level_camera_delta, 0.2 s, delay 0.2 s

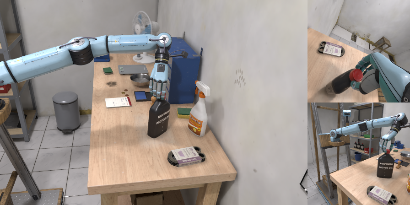R 70 544 1026, 1 100 1, -11 1 -99, 35, tips 15 21 124, 21 71 126, 4 69 125, -12 63 122, -28 65 109. Camera 1649, 3 50 87, 100 -6 0

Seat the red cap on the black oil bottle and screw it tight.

R499497501500425500509t500496500i500505500m500507500r500507500l500508500
